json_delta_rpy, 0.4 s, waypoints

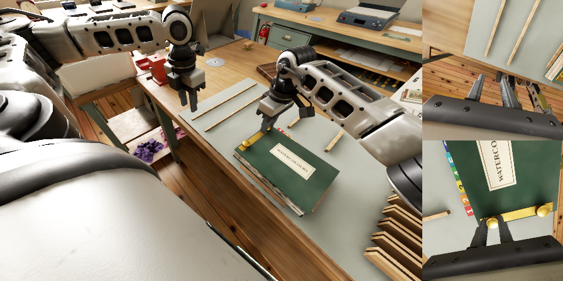R 481 111 68, 1 1 -100, -97 24 0, 23. L 361 342 122, 0 0 -100, -7 -100 0, 35. Base. Head 38 52. Camera 99 46 432, 49 38 -79, 62 -79 0

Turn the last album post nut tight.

{"right": {"position": {"x": 0.0, "y": 0.0, "z": 2.0}, "rotation": {"roll": -0.2, "pitch": 0.1, "yaw": 0.5}, "grip": 0.34}, "left": {"position": {"x": -0.1, "y": 0.0, "z": 0.0}}}
